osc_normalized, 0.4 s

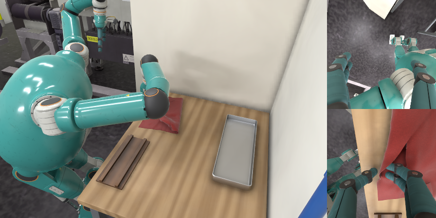R 414 9 901, 0 -1 -100, 90 -43 0, 16, tips 0 -17 145, 12 16 147, -12 16 147. L 197 328 1099, -11 -1 -99, 0 -100 1, 126, tips 0 75 145, 12 -74 147, -12 -74 147. Base. Camera 340 -891 1583, 12 79 -60, 99 -14 1

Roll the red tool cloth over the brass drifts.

[0.018, 0.002, -0.006, 0.000, 0.000, 0.000, 0.97, 0.000, 0.046, 0.000, 0.000, -0.042, 0.001, 0.000, -0.051, 0.001, 0.000, 0.000, 0.000, 0.000, 0.000, 0.000, -1.00, 0.000, 0.000, 0.000, 0.000, 0.000, 0.000, 0.000, 0.000, 0.000, 0.000, 0.000, 0.000]
